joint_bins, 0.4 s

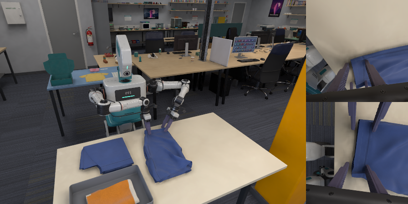R joints 96 -1 -95 105 -92 80 22, 323 102 781, 10 9 -99, 99 -10 9, 53. L joints 63 85 -68 129 -75 65 -56, 337 232 783, 5 -49 -87, 100 -4 9, 51. Torso joints 215. Base. Camera 1405 -305 1635, -82 34 -46, 37 93 1

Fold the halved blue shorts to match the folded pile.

126 127 126 127 126 127 126 105 126 128 126 128 126 125 127 102 128 128 128 128
